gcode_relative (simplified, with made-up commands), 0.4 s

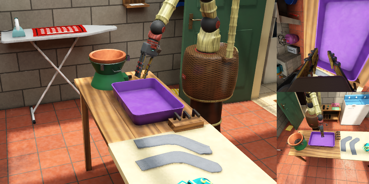R 622 343 219, 37 13 -92, -89 -24 -39, 35. Base. Camera 1139 2062 926, -25 -87 -42, -96 28 1

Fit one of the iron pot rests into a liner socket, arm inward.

G91 G1 X-38.4 Y81.4 Z-24.8 A-2.8 B6.7 C-3.4 S35.3
